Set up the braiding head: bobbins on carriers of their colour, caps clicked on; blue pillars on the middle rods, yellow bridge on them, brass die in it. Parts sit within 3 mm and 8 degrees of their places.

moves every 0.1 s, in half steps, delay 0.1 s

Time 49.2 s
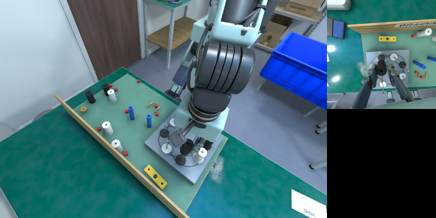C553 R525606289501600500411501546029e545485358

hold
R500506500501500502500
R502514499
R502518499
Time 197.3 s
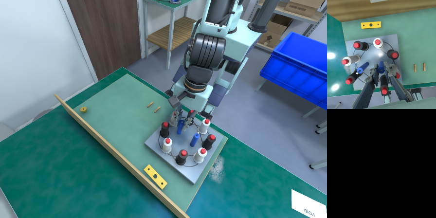C553 R525620315495599491415500553018e544477366

hold
R500502500
hold
hold
R498500501500500500515
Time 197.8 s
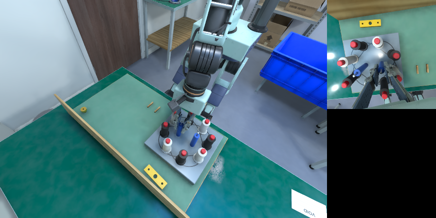C553 R525623315495599491415500553018e544479364

hold
R500500500
hold
hold
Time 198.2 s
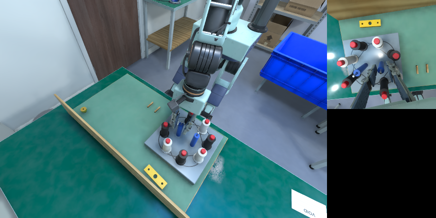C553 R525624315495599491415500553033e544479364

hold
R500490500
R499472498
R492450488500502500500
R481430469502504499500
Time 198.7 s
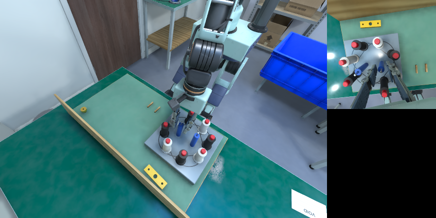C553 R525621315494599491415500553033e544477366

R468434443503508497500
R456462420507512496500e473530477
R447490408509516495500e464560451
R443504403507516496500e467574441
